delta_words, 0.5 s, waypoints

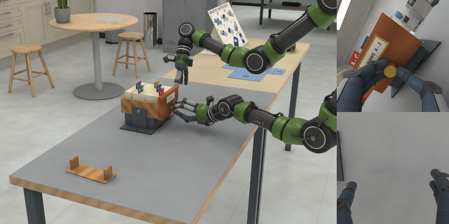R 49 619 1820, -8 100 2, 25 0 97, 126, tips 0 -79 143, 12 78 145, -12 77 145. L 29 620 1558, -91 0 42, 20 88 43, 14, tips 0 13 144, 12 -18 146, -12 -18 145. Base. Camera 691, 0 37 93, 100 0 0

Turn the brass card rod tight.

R right 0t500499500i500501500m500500500 L left 1 up 1 near 4 tipnear 62 ccw 1 tipleft 29 close 14t500490496i500514495m500506499 B500500500
